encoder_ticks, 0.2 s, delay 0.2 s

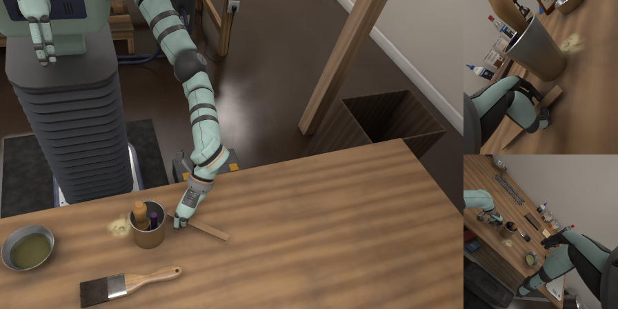R joints 129 43 -80 105 -120 104 -122, 405 22 383, 0 0 -100, 100 0 0, 81, tips 13 -10 103, 18 89 104, 3 90 105. L joints 56 31 -27 45 86 -68 -18, 649 240 5, -1 0 -100, -77 64 1, 6, tips 15 -25 90, 16 -52 91, 5 -37 56. Torso joints 316. Camera 1021 108 808, -53 32 -78, 33 93 16
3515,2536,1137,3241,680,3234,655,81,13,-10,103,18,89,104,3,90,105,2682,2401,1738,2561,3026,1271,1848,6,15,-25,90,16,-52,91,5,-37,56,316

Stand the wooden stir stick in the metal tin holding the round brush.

3515,2536,1137,3241,680,3234,656,81,13,-10,103,18,89,104,3,90,105,2688,2419,1739,2598,3034,1238,1889,0,15,-30,88,16,-47,90,5,-37,54,316
